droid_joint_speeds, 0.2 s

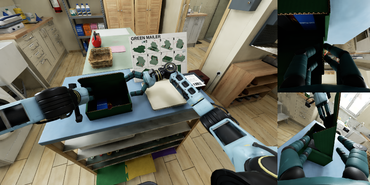R joints 45 32 -30 78 -62 79 170, 537 -81 1002, -5 97 -22, 86 15 49, 69, tips 18 -43 131, 19 43 131, -19 43 131, -19 -43 131. L joints 87 50 -84 130 -139 84 169, 523 134 1010, 78 -1 -63, 2 100 1, 0, tips 19 5 130, 19 -8 130, -19 -7 131, -19 7 131. Torso joints 646. Base. Camera 132 -21 1350, 70 -18 -70, -25 -97 0

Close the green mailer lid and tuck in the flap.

[0.04, -0.15, -0.12, -0.06, -0.07, -0.12, 0.01, 0.38, 0.000, 0.000, 0.000, 0.000, 0.000, 0.000, 0.000, 0.000, 0.000, 0.000, 0.000, 0.000, 0.00, 0.00, 0.00, 0.00, 0.00, 0.00, 0.00, 1.00, 0.000, 0.000, 0.000, 0.000, 0.000, 0.000, 0.000, 0.000, 0.000, 0.000, 0.000, 0.000, 0.000, 0.000, 0.000, 0.00]
